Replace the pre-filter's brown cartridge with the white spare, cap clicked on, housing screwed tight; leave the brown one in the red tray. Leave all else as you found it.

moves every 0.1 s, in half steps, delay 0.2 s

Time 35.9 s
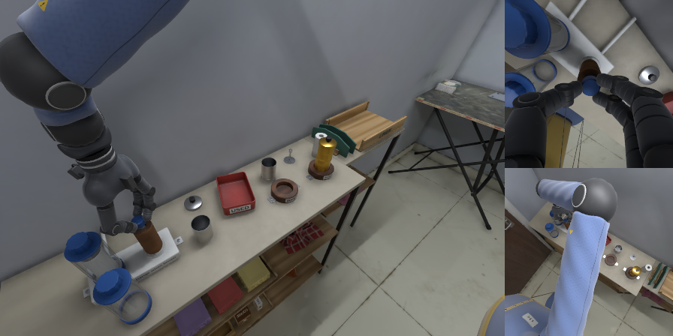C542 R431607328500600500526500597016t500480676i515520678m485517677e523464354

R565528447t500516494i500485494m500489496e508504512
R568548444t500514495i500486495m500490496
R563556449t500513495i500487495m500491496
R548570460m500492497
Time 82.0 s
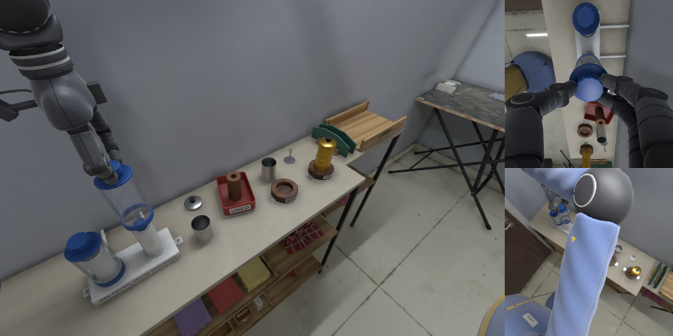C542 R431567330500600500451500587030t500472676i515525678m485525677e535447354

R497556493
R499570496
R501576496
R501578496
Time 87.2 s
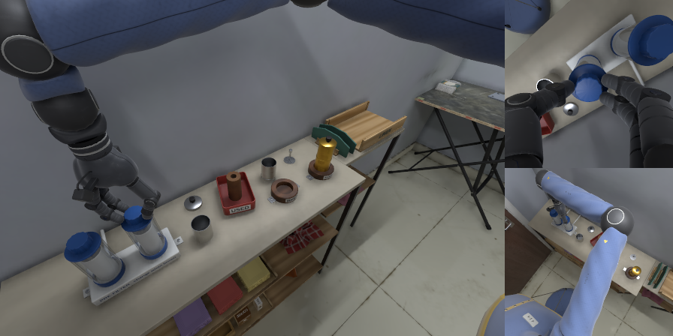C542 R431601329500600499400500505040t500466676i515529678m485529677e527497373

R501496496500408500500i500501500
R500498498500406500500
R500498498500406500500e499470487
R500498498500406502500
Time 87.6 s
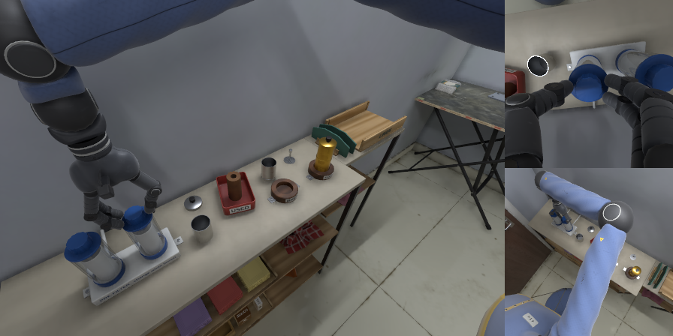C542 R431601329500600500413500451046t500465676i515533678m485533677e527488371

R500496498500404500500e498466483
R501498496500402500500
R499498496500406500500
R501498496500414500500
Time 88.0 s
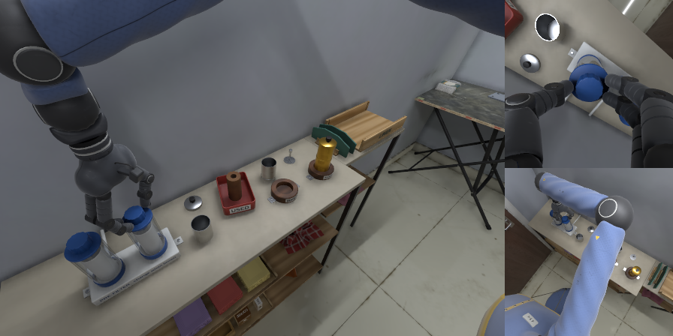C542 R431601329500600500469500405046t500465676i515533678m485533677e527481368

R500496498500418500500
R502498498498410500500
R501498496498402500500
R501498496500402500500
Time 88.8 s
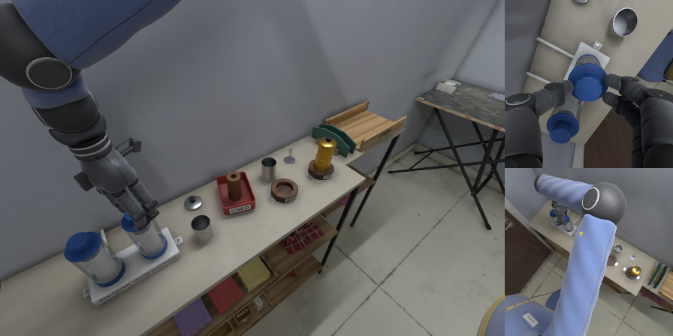C542 R431602329500600500591499458046t500465676i515533678m485533677e526466359

R501498496500396500500
R500498498500394500500e489464457
R500496498498396500500
R500496498498396500500
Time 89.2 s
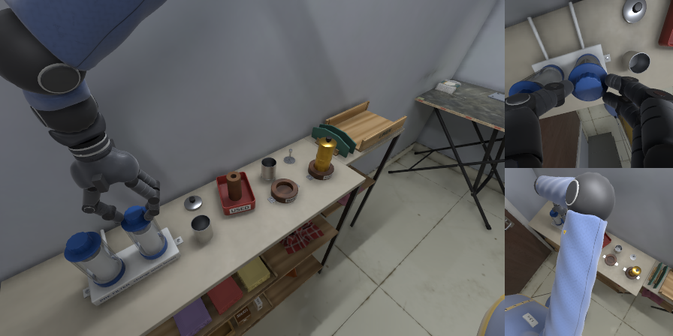C542 R431602329501600500593499537046t500465676i515533678m485533677e524457350

R500498498500396502500e490472453
R500498498500396502500
R500496498498398500500t500503500i500497500m500498500
R500496498498398500500t500505500i500496500m500496500
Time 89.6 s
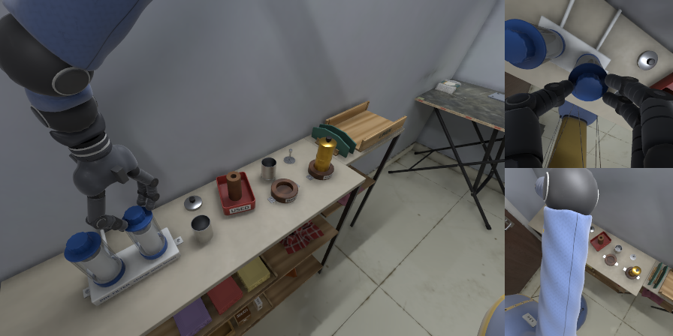C542 R431602329500600500537500593046t500465676i515533678m485533677e522449339

R500498498500402500500i500496500
R500498498500436500500t500505500i500496500m500496500
R502498498500476500500t500499500i500496500m500496501
Rt500498500i500496500
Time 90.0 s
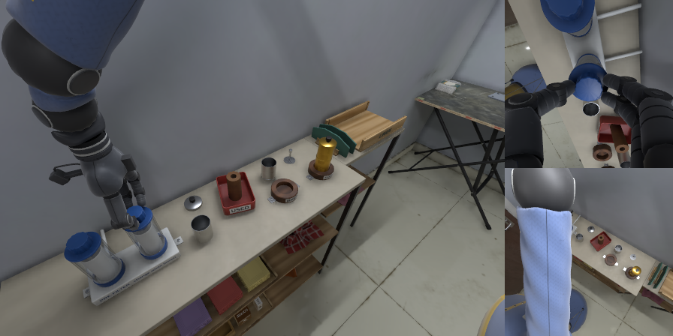C542 R431601329500600500461500592039t500468677i515530678m485530677e520443327

Ri500496500m500496500
Ri500501500m500495500
Ri500501500m500495500
R501498496500502500500t500504499i500497499m500497499
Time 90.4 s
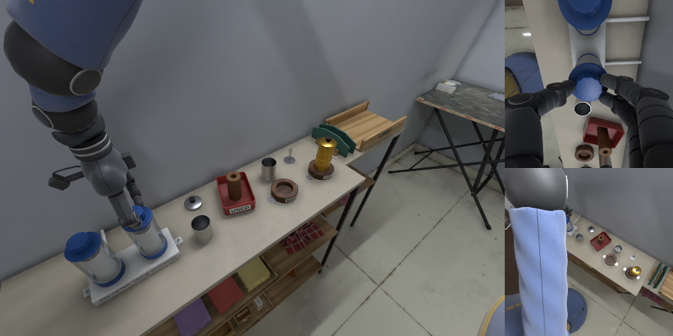C542 R431601329500600500451500587036t500467677i515526678m485526678e520442326

R501498496500534500500t500516496i500488497m500489496e503520533
R501498496500576500500t500521493i500484495m500484494
R500498498500598500500t500523492i500481494m500480493
R500498498502604500500t500526490i500479493m500478492
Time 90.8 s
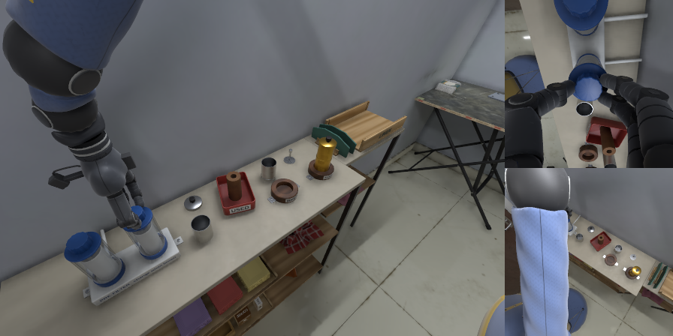C542 R431601329500600500461500592032t500470676i515525678m485524678e520443328

R501498496502604500500t500529488i500477492m500476491
R501498496502604500500t500531487i500476491m500475490
R500498498500606500500e502542546
R500498498500606500500
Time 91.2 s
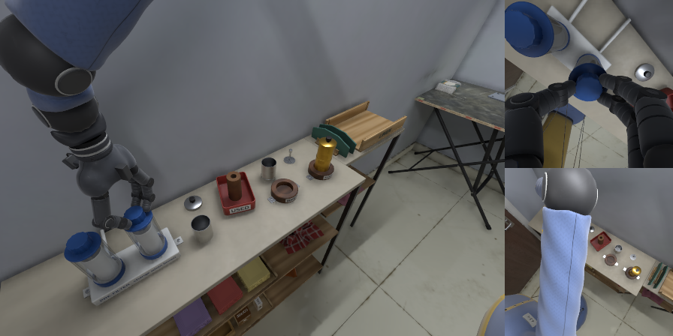C542 R431602329500600500537500593030t500471676i515524678m485523678e523450341

R501498496502604500500
R501498496502604498500
R500498498500604500500
R501498496500604500500e502548535
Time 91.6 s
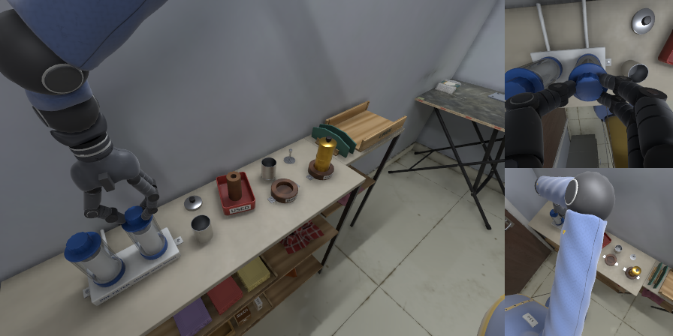C542 R431602329500600500593500537030t500471676i515524677m485523678e525459352

R500498498500602500500
R501498496500600498500
R501498496500600498500e499544524
R501498496502600500500
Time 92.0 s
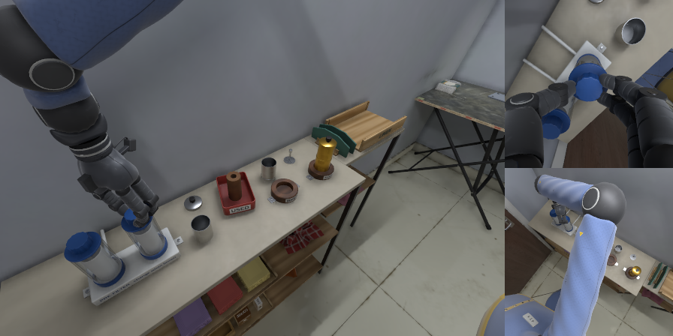C542 R431602329500600500591500459030t500471676i515524677m485523678e526468360

R501498496502600500500
R501498496500600498500e498544518
R501498496500598498500
R501498496500598500500
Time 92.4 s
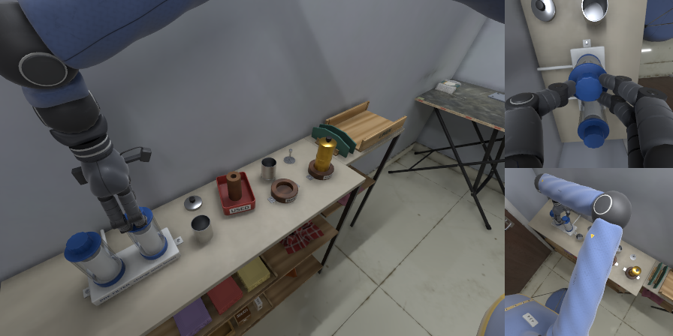C542 R431602329500600500536500407030t500471676i515524677m485523678e527478366

R503498497500596500500e501538515
R503498497500594500500
R501498494502596498500
R501498494500596498500
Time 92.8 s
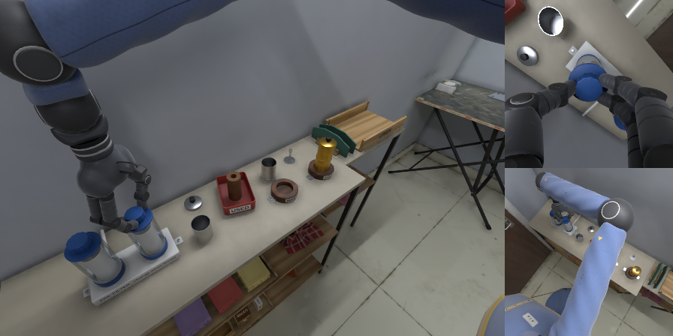C542 R431602329500600499462499407030t500471676i515524678m485523678e527486370

R501498494500596500500e498532508
R501498494502594500500
R501498494502594498500t500529488i500477491m500476491
R501496494500570498500t500514495i500489496m500488496e494520499
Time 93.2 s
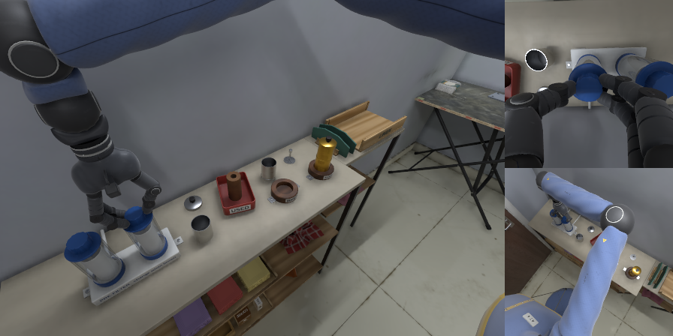C542 R431602330499600499409499458030t500471676i515524678m485523678e528494373

R501494494500530500500t500499500i500500501m500500501e497494495
Rt500498500i500501500m500501500
Rt500498500i500502500m500502500
Rt500497500i500503499m500503499
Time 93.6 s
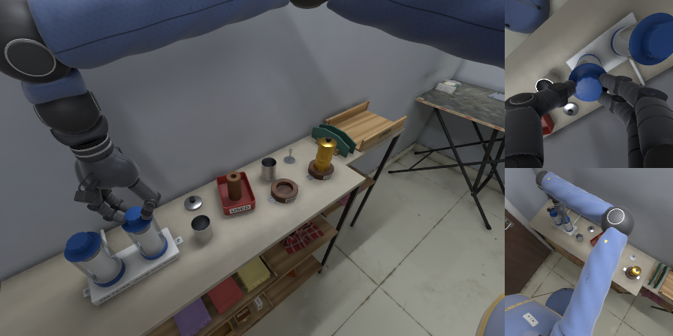C542 R431602330499600500400499506032t500470676i515525678m485524678e528496374

Rt500495500i500507499m500507499
R499498496500474500500t500498500i500507499m500508499
R499498496500434500500i500505500m500506500e496480491
R499498496500410500500m500502500
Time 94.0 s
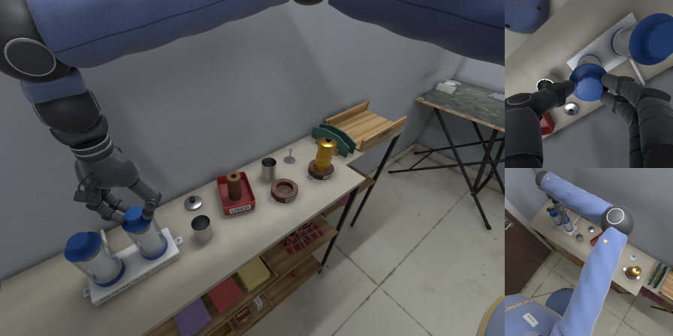C542 R431602329500600500400500506040t500466676i515529678m485529678e527496373

R500498498500404500500e495470487
R502498498500406500500m500499500
R500496498500406500500
R500498498498406500500e494468482
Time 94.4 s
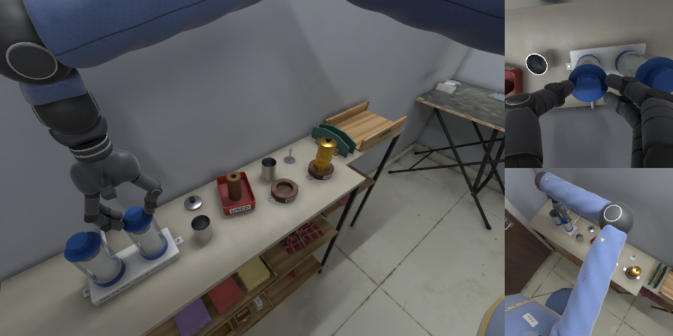C542 R431602329500600500415500447046t500465676i515534678m485534678e527490371

R500500498498404500500
R498496498500400500500
R499498496500400500500
R499498496500400500500e495464476
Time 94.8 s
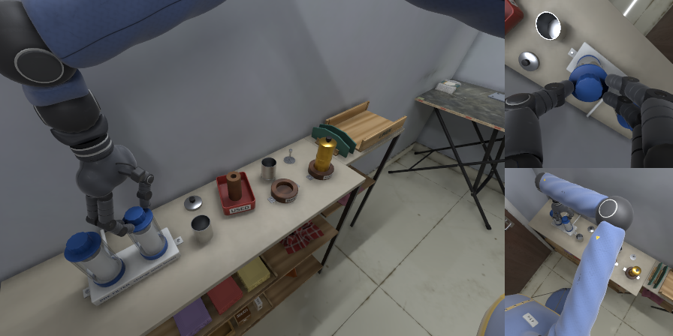C542 R431602329500600499473499404046t500465676i515534678m485533678e527482368

R500498498500402502500
R500496498500400500500
R500498498500400500500e493462470
R500498498500402500500
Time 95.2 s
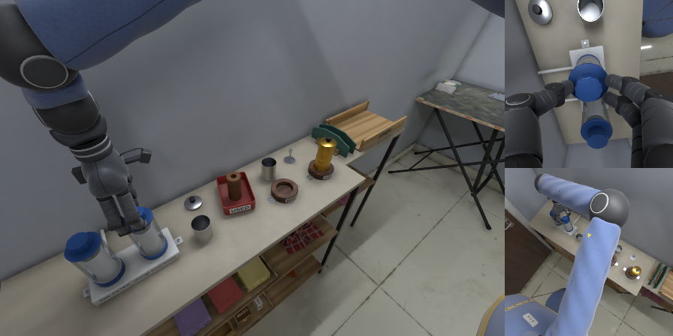C542 R431602329500600500548500412046t500465676i515534678m485533678e526473363

R500496498500400500500
R501498496498396500500e492464465
R501498496498396500500
R500496498500396502500
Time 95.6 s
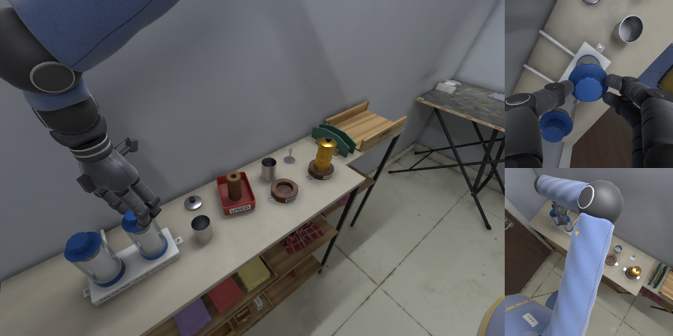C542 R431602329500600500596500471046t500465676i515534678m485533678e525464356

R500498498500396502500e491466457
R500498498500396500500
R500496498500396500500
R500496498498396500500
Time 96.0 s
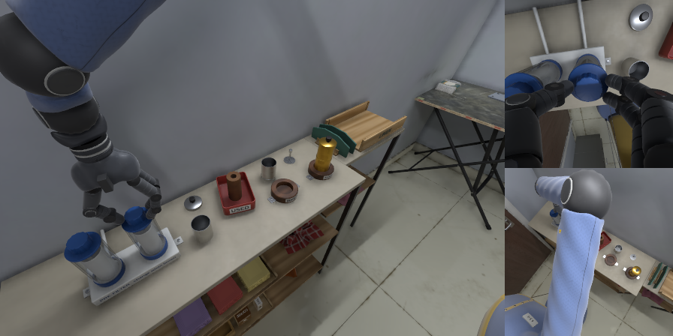C542 R431602329500600500587500550046t500465676i515534678m485533678e523455347

R502498498498396500500
R500498498500396502500e487474448
R500496498500400502500t500504500i500496500m500496500
R501496496500406500500
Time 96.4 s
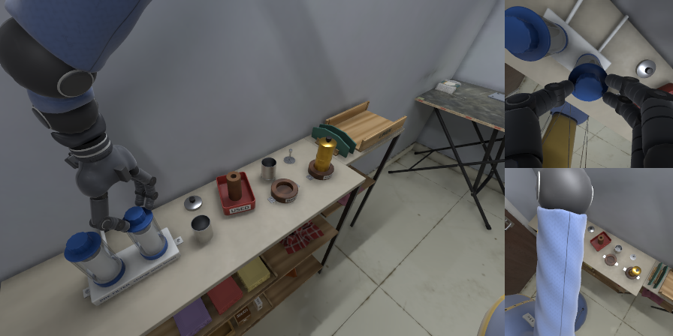C542 R431602329501600500523500597046t500465676i515534678m485533678e522447336

R500498498500424500500t500504500m500496500e490496473
R500498498500460500500t500499500i500496500m500496500
Rm500496500
Ri500496500m500496500
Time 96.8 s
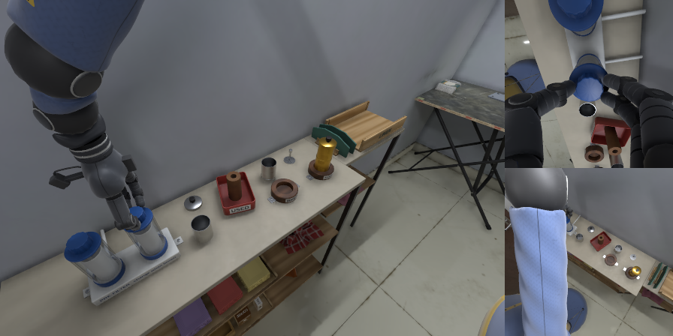C542 R431602329500600501455499589038t500469676i515530677m485530678e520442326

Ri500496500m500496500
Rm500496500
Ri500500501m500496500
Rt500509498i500494498m500494498
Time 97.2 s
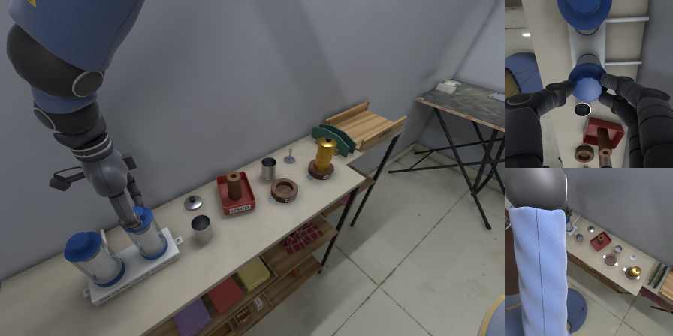C542 R431602329500600501451499587036t500467676i515526678m485525678e520442325

R501498496500502500500t500521493i500485495m500485494
R501498496500532500500e507532559
R501498496500572500500t500521493i500484495m500483494e517562613
R500498498500594500500t500522492i500481494m500480493
R500498498500600500500t500525490i500479493m500478492
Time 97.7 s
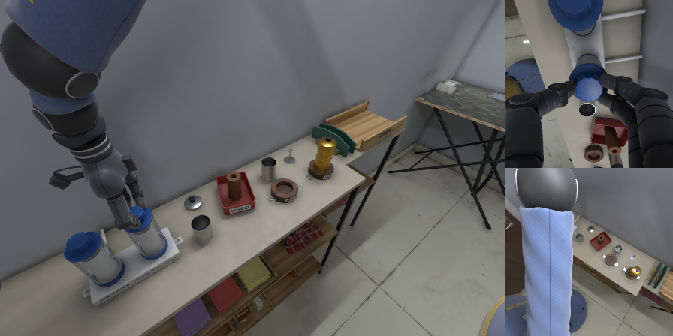C542 R431602329500600501468499595031t500471675i515525677m485524678e521444330

R501498496500602500500t500529488i500477491m500476490
R501498496500602500500
R501498496500602500500
R501498496502600500500
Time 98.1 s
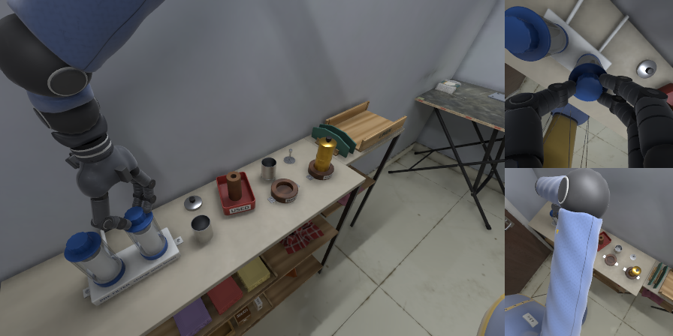C542 R431602329500600500543500590030t500471675i515524677m485523677e524455347

R501498496500600498500
R501498496500602498500
R501498496500600500500
R501498496502600500500
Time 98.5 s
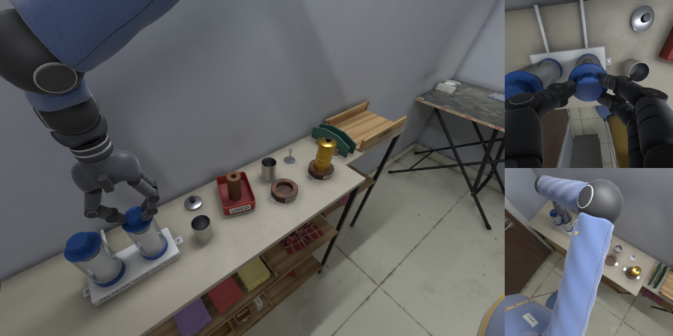C542 R431602329500600500594500534030t500471675i515524677m485523677e525464357

R500498498502600498500e498542520
R501498496500600498500
R501498496500600500500
R501498496500600500500e500542518
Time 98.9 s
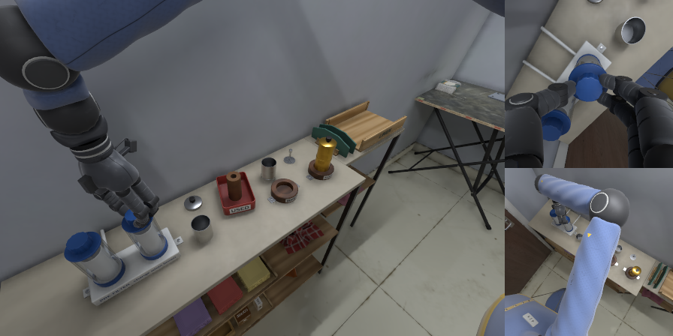C542 R431603329500600500591500458030t500471675i515524677m485523677e526474364

R501498496500598498500
R501498496500596498500
R501498496502596500500
R501498496502596500500e499538512
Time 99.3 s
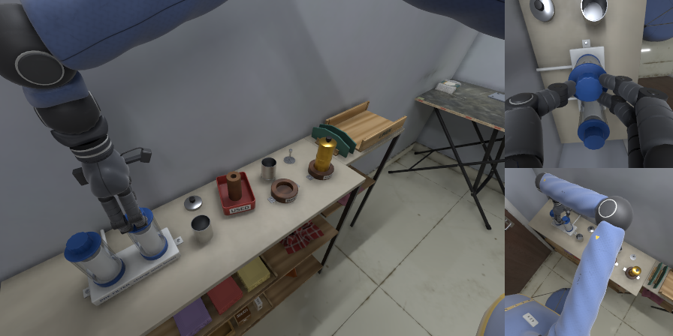C542 R431603329500600499536499407030t500471675i515524677m485523677e527483368

R501498496500596500500
R501496496500596500500
R501496494500596498500e497532505
R501496494500596498500
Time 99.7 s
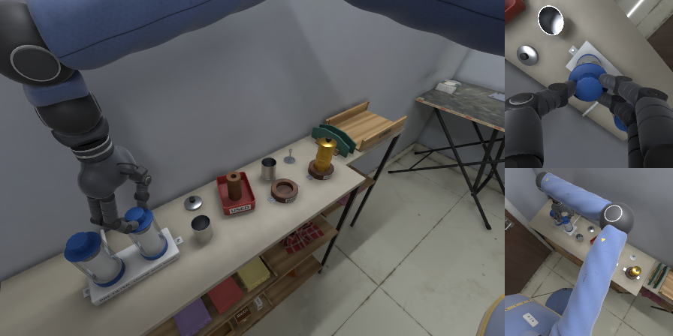C542 R431603329499600500462499407030t500471675i515524677m485523677e527491372

R501498494500590500500e498516502
R501496494500576500500e496480491
R501496494502564500500e494450480
R501498494502552500500e493450478
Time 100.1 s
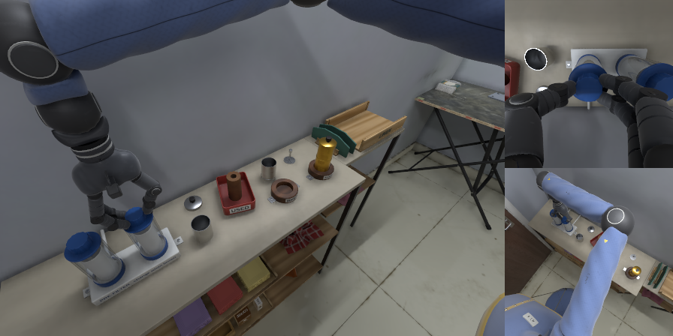C542 R431603330499600499411499454030t500471675i515524677m485523677e528496374

R501496494500544500500e494458480
R501496496498536500500e494466482
R501496496500528500500e497476487
R501496494500522500500
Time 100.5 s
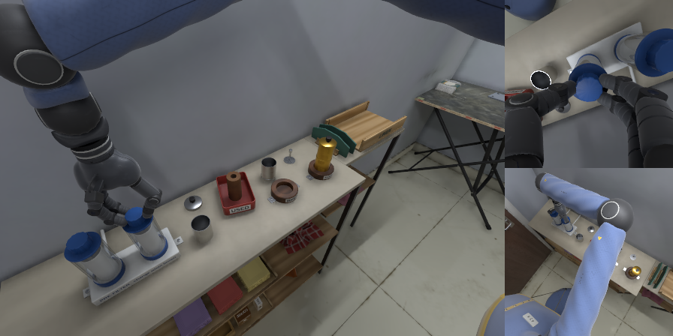C542 R431603330499600500400500491030t500471675i515524677m485523677e527486370

R501496494500516500500
hold
hold
R501496494500506498500
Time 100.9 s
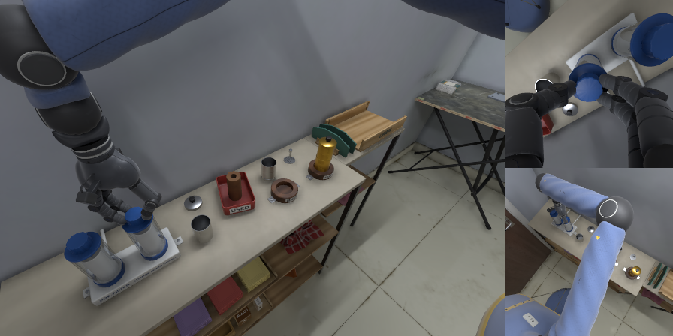C542 R431603330499600500400499505030t500471675i515524677m485523677e527483369

R501496494500512498500
hold
hold
R501496494500504500500t500522491i500483494m500481493
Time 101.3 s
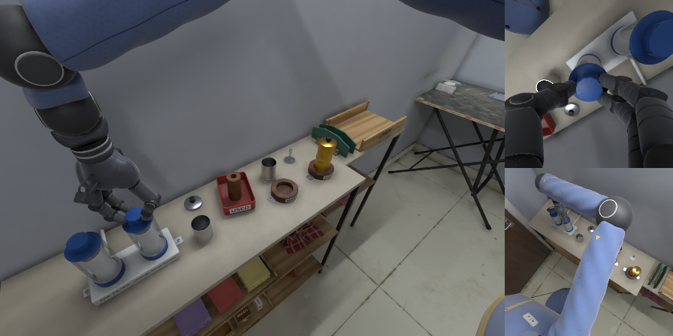C542 R431603330500600500400500508030t500471675i515524677m485524677e527483369

R501494494t500508497i500494498m500493498
Rt500499500i500501500m500501500
Rt500498500i500502500m500502500
Rt500497500i500503500m500502500
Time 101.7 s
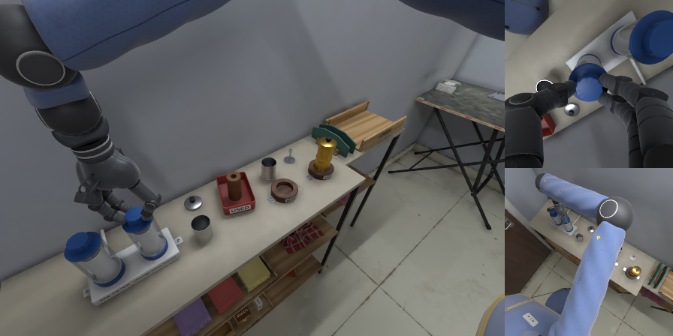C542 R431603329499600500400499508032t500470675i515525677m485525678e527483369

R498492498t500496500i500503500m500503500
R498472498t500488501i500515500m500515500
R501450496t500495501i500507500m500508500e506470493
R504440493503496505500t500489501i500511500m500512500e516462500
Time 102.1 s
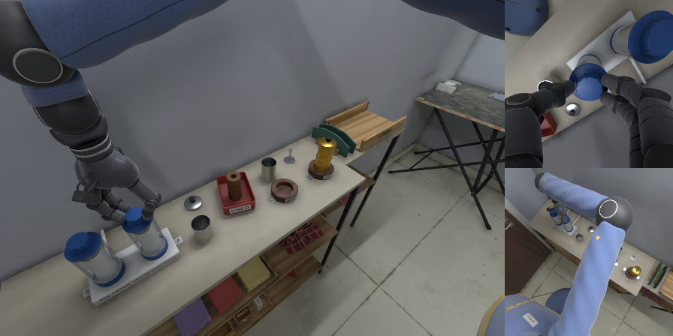C542 R431601329500600500400500509040t500466676i515529678m485529678e527483369

R509444488503490513500t500484500i500515500m500515500e528466513
R517454481507482522500t500477500i500523500m500522500
R520462474511474531500t500485500i500518500
R524466468516470537500
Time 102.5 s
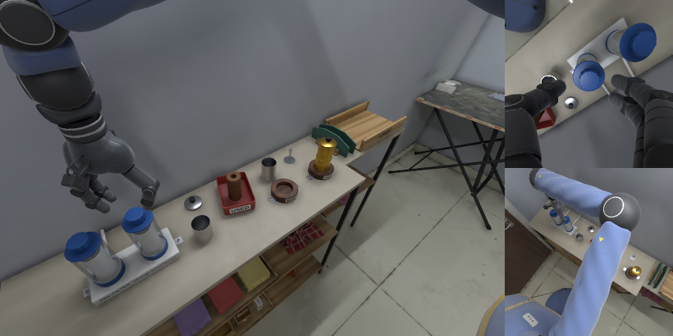C542 R432589328492600502400492504074t500449677i515546678m485547678e532475370

R526466465518470539500
R527468463520470537500e549474528
R524470465523470536500m500501500e539474517
R524470465526472537500e530480511
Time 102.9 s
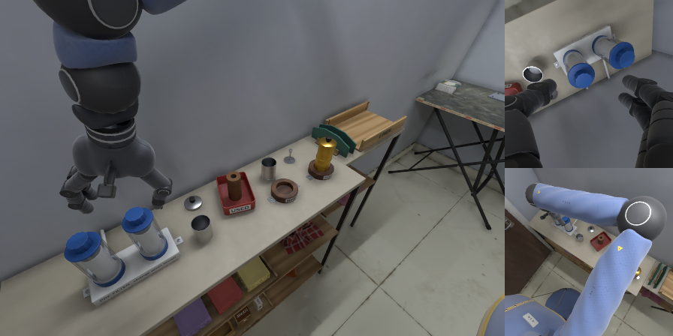C542 R437582321464593510408466479099t500438677i515560678m485560678e544468377

R524472468525476534500e523486507
R515482481516486520500
hold
hold
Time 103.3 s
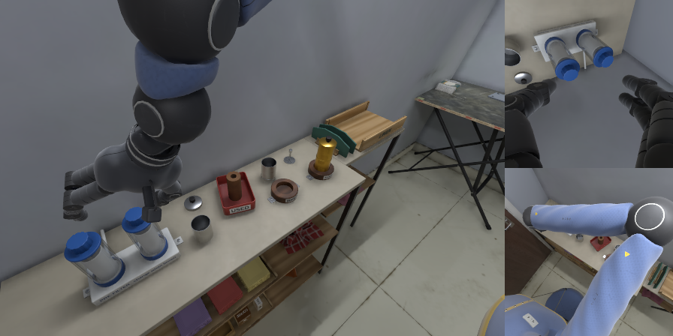C542 R442576315439577517426451455099t500438677i515560678m485560678e551462379

hold
hold
hold
R501496494
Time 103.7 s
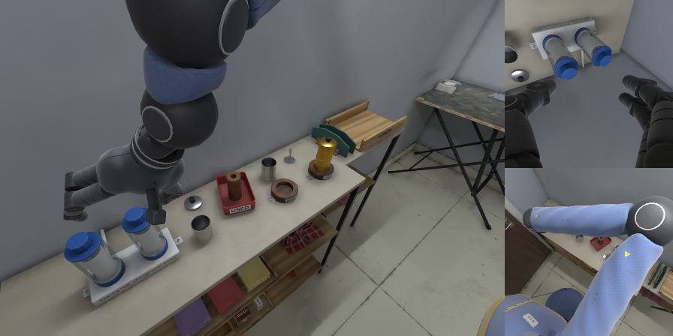C542 R442576315438577517426451454099t500438677i515560678m485560678e551461379

hold
R499498496
hold
hold
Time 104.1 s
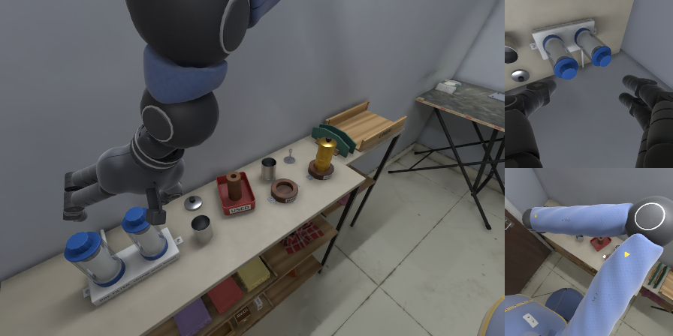C542 R442575315438577517426451454099t500438677i515560678m485560678e551461379

hold
hold
hold
hold
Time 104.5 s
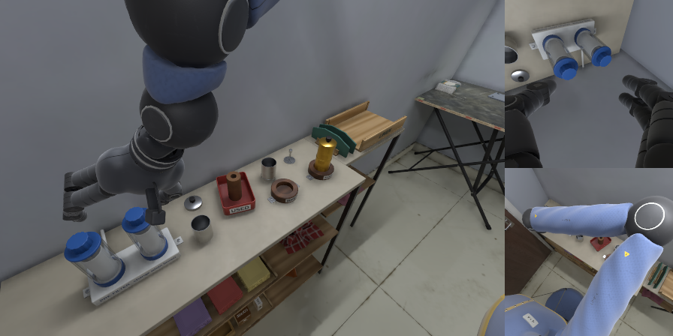C542 R442575315438577517426451454099t500438677i515560678m485560678e551461379

hold
hold
hold
hold
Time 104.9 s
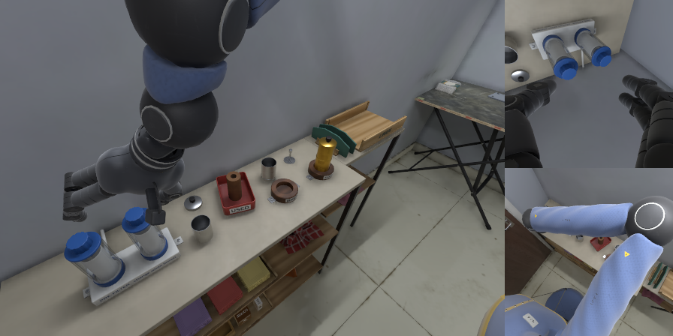C542 R442575315438577517426451454099t500438677i515560678m485560678e551461379

done
